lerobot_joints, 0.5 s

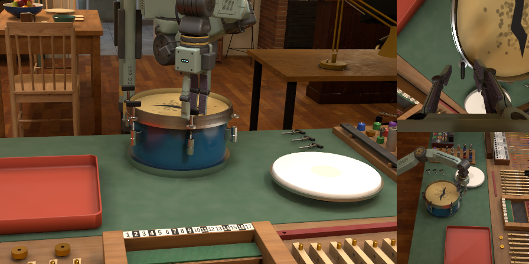R joints -28 116 95 63 -115 -98 -87, 835 -63 181, 0 0 -100, -77 63 0, 48. Torso joints 607. Base. Camera 2029 -320 554, -92 21 -33, 21 98 4
{"j1.pos": -27.5, "j2.pos": 116.3, "j3.pos": 94.7, "j4.pos": 62.8, "j5.pos": -115.5, "j6.pos": -98.0, "j7.pos": -86.7, "grip.pos": 40, "t1.pos": 607.3, "forward.pos": 0.0, "left.pos": 0.0, "turn_left.pos": 0.0}

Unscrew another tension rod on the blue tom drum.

{"j1.pos": -30.6, "j2.pos": 115.6, "j3.pos": 93.3, "j4.pos": 63.4, "j5.pos": -114.3, "j6.pos": -98.6, "j7.pos": -80.0, "grip.pos": 40, "t1.pos": 607.3, "forward.pos": 0.1, "left.pos": 0.0, "turn_left.pos": 0.0}
